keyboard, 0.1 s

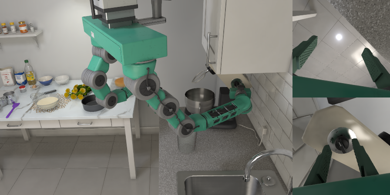R 510 721 1457, 17 0 99, -99 0 17, 46. L -11 964 1648, 0 100 0, 43 0 -91, 104. Base. Camera 1027, -3 47 88, 100 6 0

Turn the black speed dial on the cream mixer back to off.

R> d1 w3 x23
